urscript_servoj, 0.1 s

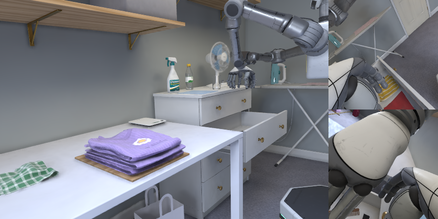R joints 72 47 -68 117 77 -53 7, 605 7 411, 1 2 -100, 21 98 2, 42, tips 14 22 134, 25 80 135, 7 80 135, -11 81 131. L joints 120 43 -140 121 29 17 53, 507 8 409, -4 -2 -100, 21 98 -3, 43, tips 14 -22 134, 25 -81 135, 6 -81 135, -12 -80 132. Torso joints 706. Base. Camera -150 1609 539, 66 -73 -16, -75 -66 -5
servoj([1.2540, 0.8231, -1.1858, 2.0477, 1.3482, -0.9239, 0.1187]) # right
rq_move(151) # right
set_thumb([0.014, 0.022, 0.134]) # right
set_index([0.025, 0.080, 0.135]) # right
set_middle([0.007, 0.080, 0.135]) # right
set_ring([-0.011, 0.081, 0.131]) # right
servoj([2.0920, 0.7516, -2.4363, 2.1075, 0.5088, 0.2984, 0.9301]) # left
rq_move(150) # left
set_thumb([0.014, -0.022, 0.134]) # left
set_index([0.025, -0.081, 0.135]) # left
set_middle([0.006, -0.081, 0.135]) # left
set_ring([-0.012, -0.080, 0.132]) # left
set_torso([0.706])
set_base([0.000, 0.000, 0.0000])

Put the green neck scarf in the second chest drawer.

servoj([1.2553, 0.8213, -1.1865, 2.0453, 1.3462, -0.9249, 0.1199]) # right
rq_move(150) # right
set_ring([-0.011, 0.080, 0.131]) # right
servoj([2.0919, 0.7530, -2.4371, 2.1068, 0.5085, 0.3002, 0.9296]) # left
set_ring([-0.012, -0.080, 0.131]) # left
set_base([0.003, 0.032, -0.0001])
